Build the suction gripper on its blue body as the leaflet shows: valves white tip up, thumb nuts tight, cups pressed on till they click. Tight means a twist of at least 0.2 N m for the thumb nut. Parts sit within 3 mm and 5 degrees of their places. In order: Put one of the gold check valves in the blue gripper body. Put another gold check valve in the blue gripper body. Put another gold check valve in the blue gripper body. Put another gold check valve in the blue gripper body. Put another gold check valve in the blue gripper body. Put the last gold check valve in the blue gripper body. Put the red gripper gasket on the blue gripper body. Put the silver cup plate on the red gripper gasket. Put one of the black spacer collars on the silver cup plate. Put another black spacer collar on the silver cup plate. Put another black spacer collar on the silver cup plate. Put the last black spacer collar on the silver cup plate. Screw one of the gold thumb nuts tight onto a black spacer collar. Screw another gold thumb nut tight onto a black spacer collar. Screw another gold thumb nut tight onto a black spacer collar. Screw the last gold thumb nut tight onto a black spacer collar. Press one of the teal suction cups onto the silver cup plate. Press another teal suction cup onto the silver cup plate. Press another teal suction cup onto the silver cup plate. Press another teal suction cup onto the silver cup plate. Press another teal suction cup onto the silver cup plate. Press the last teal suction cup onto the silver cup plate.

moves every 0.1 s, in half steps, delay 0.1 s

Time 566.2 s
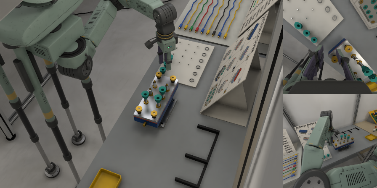C549 R505760523500600499535499406039e446721591

R514544598e446526530
R514546598e454532526
R513542588e454508518
R512538578e458496511
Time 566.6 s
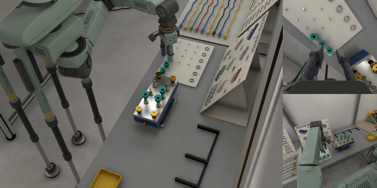C549 R508770544500600499535499406039e435726597

R510532564
R506530548
R503524527
R502520511
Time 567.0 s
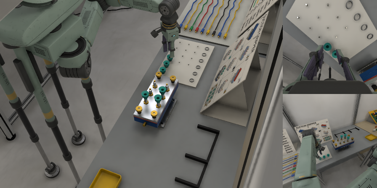C549 R510777557500600499535499406039e430728599

R503512503
hold
R500500500
hold
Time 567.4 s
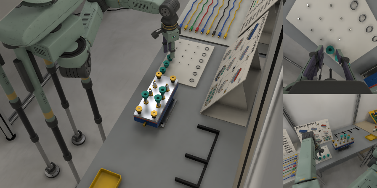C549 R510779558500600500535500406039e431729599

hold
R499508499
R497518497
R499522499
R499522499
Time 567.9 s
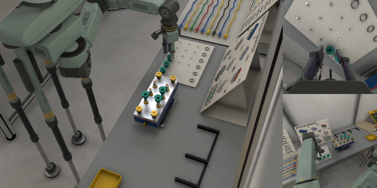C549 R510781557500600500535500406039e430730600

R499520499
R500514500
hold
hold
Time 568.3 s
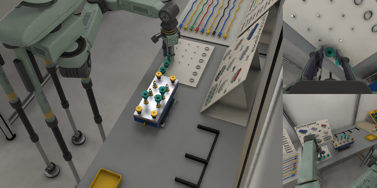C549 R510785557500600500535500406039e430732600

R501500499500500500480
hold
R500500500
hold
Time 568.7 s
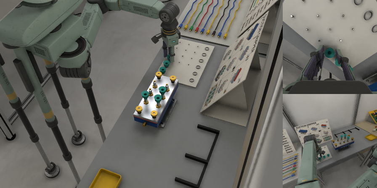C549 R510785557500600500535500406029e430732600

hold
hold
hold
hold
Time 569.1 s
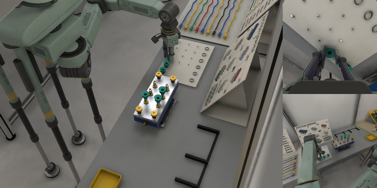C549 R510785557500600500535500406027e430732600

R500482500
R500464497
R495444483
R487434465
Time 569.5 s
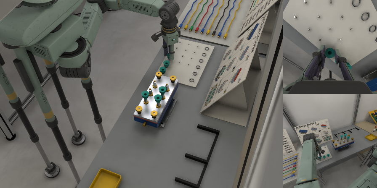C549 R510780557500600500535500406026e431729599

R479436438
R473442417
R470446408e524454478
R469446407e525450474
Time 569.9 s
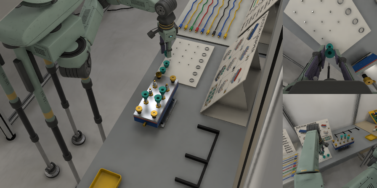C549 R505766542500600500535500406026e434719595

R467448405e532458473
R469452404e551484475
R468458399e557486470
R466468398e565490465
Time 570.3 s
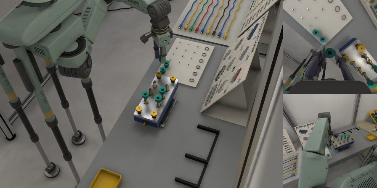C549 R498755522500600500535500406026e443713589

R466474398e574496459
R466478398e579498453
R469480404e574498448
R473484417e566500448
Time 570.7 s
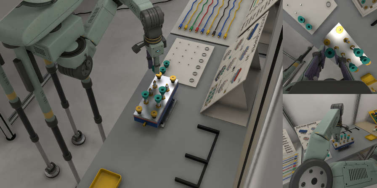C549 R491750500500600500535500406026e459711579

R477498434e557508456
R485514454e540508469
R491522473
R496520490
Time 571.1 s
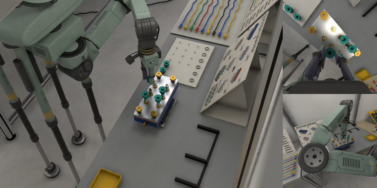C549 R486750487500600500535500406026e468712572

R500512497
hold
R500502500
hold
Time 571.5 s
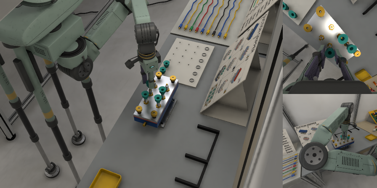C549 R486752486500600500535500406026e468713573

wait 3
R500504500
R500510500
R500510500
R501510501
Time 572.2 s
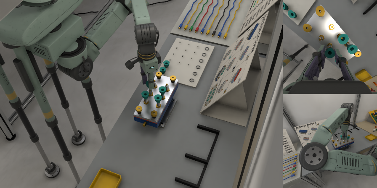C549 R486754487500600500535500406026e468714573

R501508501
R500506500
R499504499
hold
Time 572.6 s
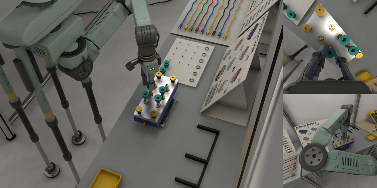C549 R486755487500600500535500406026e469715573

hold
hold
R500506500
R500510500
R500512500
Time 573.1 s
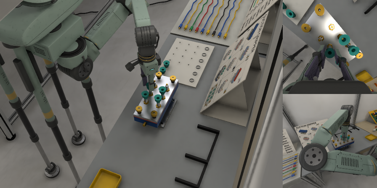C549 R486756487500600500535500406026e469715573

R500512500
R500514500
hold
hold
R500508500
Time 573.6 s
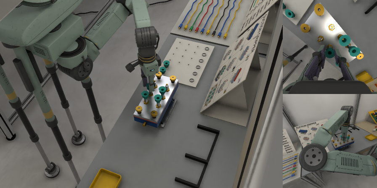C549 R486757487500600500535500406026e469715573

R500504500
R500500500
R500498500
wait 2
R500498500500500500515
R500498500500500500512
hold
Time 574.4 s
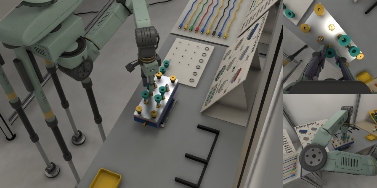C549 R486757487500600500535500406031e469715573

hold
hold
hold
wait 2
R500484500
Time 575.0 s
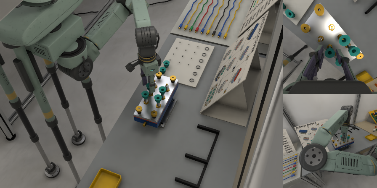C549 R486756487500600500535500406039e469715573

R501468504
R507464529
R517472557
R525496580e454520548
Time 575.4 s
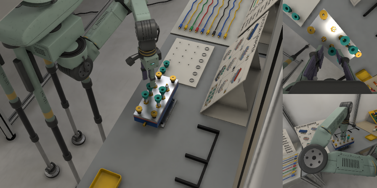C549 R488750493500600499535499406039e466715576

R531518596e431512558
R532530601e425516558
R531534599e424508548
R531540599e432514541
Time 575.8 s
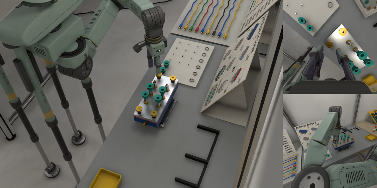C549 R495755514500600499535499406039e450719589

R530546595e438516535
R527552589e442514529
R526558587e452524525
R523554579e464534522
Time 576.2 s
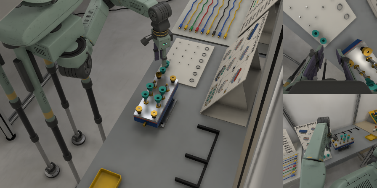C549 R501766534499600499535499406039e438724596

R522550569
R519542553
R514536539
R507530523
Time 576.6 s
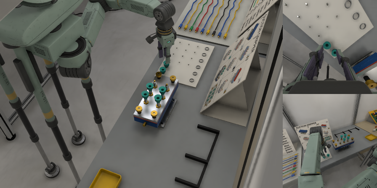C549 R505776546500600499535499406039e433731599

R502522509
R501512501
hold
hold
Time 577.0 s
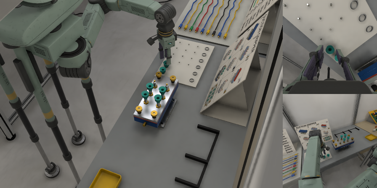C549 R505779547500600500535500406039e433732599

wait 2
R500508500
R499518499
R499522499
R500522500
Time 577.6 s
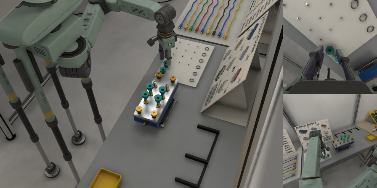C549 R505781547500600500535500406039e433734600

R500518500
R500514500
hold
R500502500
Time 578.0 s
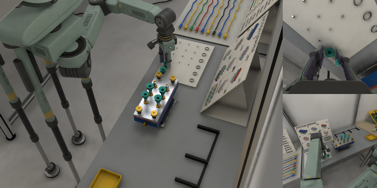C549 R505785547500600500535500406039e433735600

R500500500500500500480
hold
hold
hold
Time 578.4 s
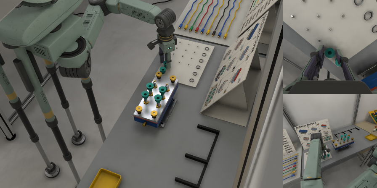C549 R505785547500600500535500406028e433735600

hold
hold
hold
hold
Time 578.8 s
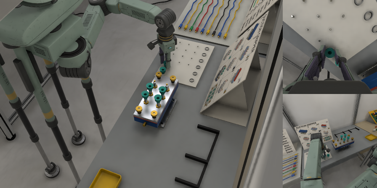C549 R505785547500600500535500406027e433735600

R500484500
R500466497
R499446487
R500432473
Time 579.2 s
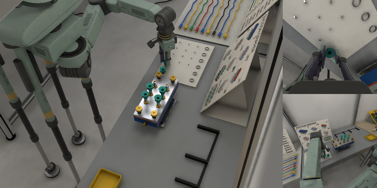C549 R505780547500600500535500406027e433732599

R499430449
R498434426
R497438414
R497440414
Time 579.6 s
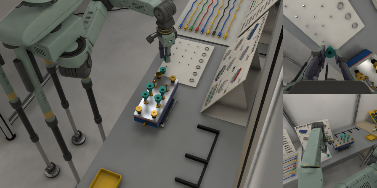C549 R505765534500600500535500406027e442722594

R497442411e550446457
R497448408e549448453
R496458404e563472450
R497468405e573494449
